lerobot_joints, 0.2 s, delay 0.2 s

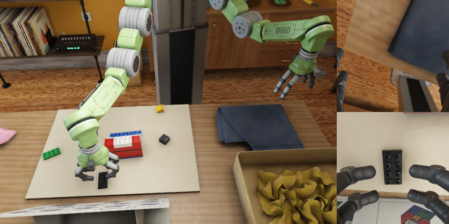R joints 28 37 14 47 139 120 27, 576 -463 54, 0 0 -100, 10 100 0, 39, tips 18 -27 131, 18 27 130, -18 27 131, -18 -27 130. L joints 21 -28 82 62 115 155 -164, 427 326 143, 0 0 -100, 20 -98 0, 126, tips 18 74 147, 18 -74 147, -18 -74 147, -18 74 147. Torso joints 732. Base. Camera 1099 -332 824, -69 15 -71, 23 97 -2
{"right_j1.pos": 28.1, "right_j2.pos": 36.9, "right_j3.pos": 13.6, "right_j4.pos": 46.7, "right_j5.pos": 138.9, "right_j6.pos": 120.0, "right_j7.pos": 26.6, "right_grip.pos": 31, "right_thumb_x.pos": 18.2, "right_thumb_y.pos": -27.4, "right_thumb_z.pos": 130.9, "right_index_x.pos": 18.4, "right_index_y.pos": 27.3, "right_index_z.pos": 130.4, "right_middle_x.pos": -18.4, "right_middle_y.pos": 26.9, "right_middle_z.pos": 130.6, "right_ring_x.pos": -18.4, "right_ring_y.pos": -26.7, "right_ring_z.pos": 130.2, "left_j1.pos": 20.7, "left_j2.pos": -28.1, "left_j3.pos": 81.6, "left_j4.pos": 61.8, "left_j5.pos": 114.6, "left_j6.pos": 154.5, "left_j7.pos": -164.5, "left_grip.pos": 100, "left_thumb_x.pos": 18.4, "left_thumb_y.pos": 74.0, "left_thumb_z.pos": 146.6, "left_index_x.pos": 18.4, "left_index_y.pos": -74.1, "left_index_z.pos": 146.5, "left_middle_x.pos": -18.4, "left_middle_y.pos": -74.1, "left_middle_z.pos": 146.5, "left_ring_x.pos": -18.4, "left_ring_y.pos": 74.1, "left_ring_z.pos": 146.5, "t1.pos": 731.6, "forward.pos": 0.0, "left.pos": 0.0, "turn_left.pos": 0.0}

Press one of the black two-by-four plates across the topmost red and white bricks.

{"right_j1.pos": 28.1, "right_j2.pos": 37.3, "right_j3.pos": 12.9, "right_j4.pos": 46.3, "right_j5.pos": 139.5, "right_j6.pos": 118.9, "right_j7.pos": 27.2, "right_grip.pos": 25, "right_thumb_x.pos": 18.2, "right_thumb_y.pos": -24.9, "right_thumb_z.pos": 130.4, "right_index_x.pos": 18.4, "right_index_y.pos": 24.3, "right_index_z.pos": 129.9, "right_middle_x.pos": -18.4, "right_middle_y.pos": 23.9, "right_middle_z.pos": 130.1, "right_ring_x.pos": -18.4, "right_ring_y.pos": -23.7, "right_ring_z.pos": 129.7, "left_j1.pos": 20.7, "left_j2.pos": -28.1, "left_j3.pos": 81.5, "left_j4.pos": 61.8, "left_j5.pos": 114.6, "left_j6.pos": 154.5, "left_j7.pos": -164.5, "left_grip.pos": 100, "left_thumb_x.pos": 18.4, "left_thumb_y.pos": 74.0, "left_thumb_z.pos": 146.6, "left_index_x.pos": 18.4, "left_index_y.pos": -74.1, "left_index_z.pos": 146.5, "left_middle_x.pos": -18.4, "left_middle_y.pos": -74.1, "left_middle_z.pos": 146.5, "left_ring_x.pos": -18.4, "left_ring_y.pos": 74.1, "left_ring_z.pos": 146.5, "t1.pos": 731.6, "forward.pos": 0.0, "left.pos": 0.0, "turn_left.pos": 0.0}
